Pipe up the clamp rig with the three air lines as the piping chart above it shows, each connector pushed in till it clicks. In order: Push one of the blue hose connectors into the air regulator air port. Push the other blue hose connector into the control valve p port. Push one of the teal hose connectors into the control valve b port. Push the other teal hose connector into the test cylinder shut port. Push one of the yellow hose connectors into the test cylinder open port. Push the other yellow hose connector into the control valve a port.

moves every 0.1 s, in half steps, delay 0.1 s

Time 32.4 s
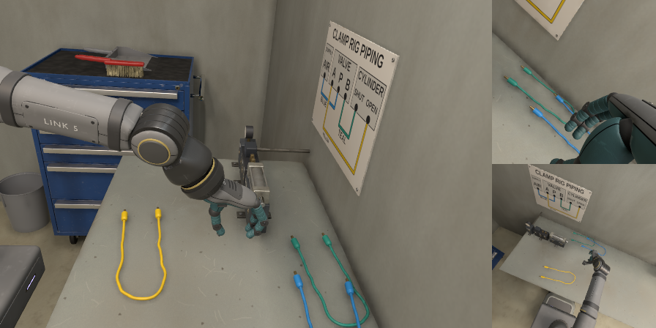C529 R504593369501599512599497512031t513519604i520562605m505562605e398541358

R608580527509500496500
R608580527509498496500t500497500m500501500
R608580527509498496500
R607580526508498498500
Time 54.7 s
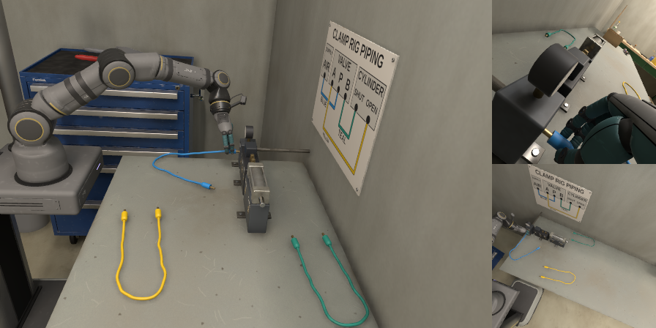C529 R495625506519598495507494400009t513528604i520550605m504549605e415566496

hold
hold
R503500499t502523490i498488496m500489495
R504500500t505536480i497481492m500482490
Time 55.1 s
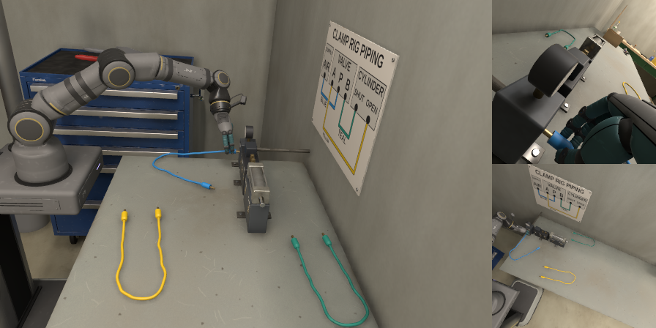C529 R495625506519598495507494400009t512528604i520550605m504549605e415566496

R507500499t506540474i496479489m499480487
R511500501t507540474i496478489m499478487
R512500502
R514500503t507540473m499477486
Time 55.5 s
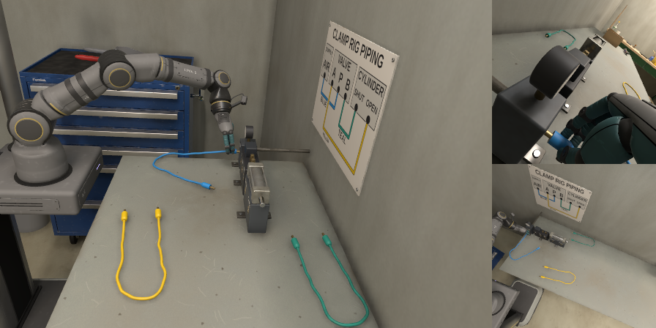C529 R496624506519598495507494400007t512530604i519550605m505549606e416567496

R516502504i497477489m498477486
R514500503
R516502504
R518502505501498498500
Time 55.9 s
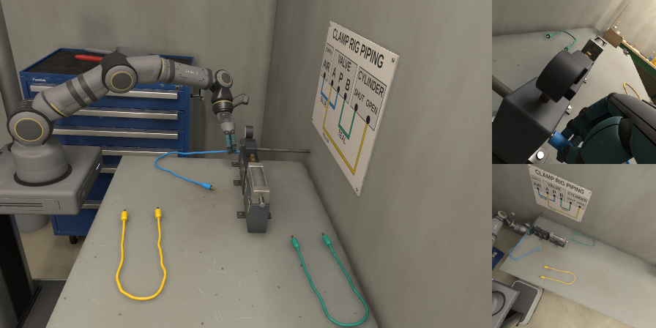C529 R497624507518598495506493400007t512530604i519550605m505549606e417569497

R520504509
R522504510
R524504511
R525504509
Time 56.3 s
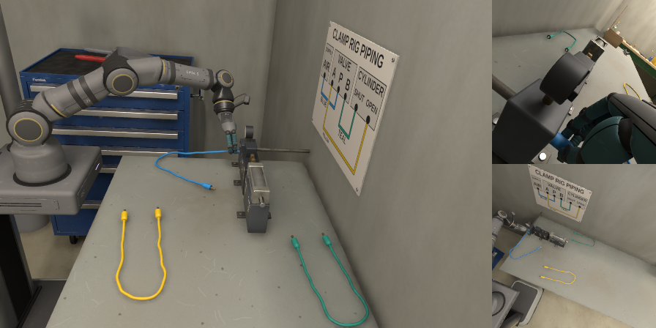C529 R499624507519598495506493400006t511531603i519550606m505550606e418571498

R519504510
hold
R518504509
hold
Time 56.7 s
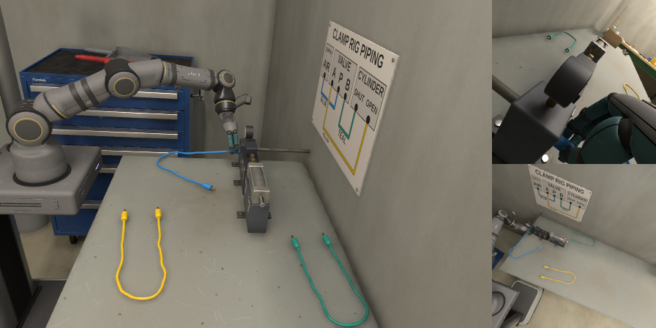C529 R499624507518598494506493400007t510531603i519551606m505550606e419573499

hold
R512502507
R509502505
R504500502
R500498500
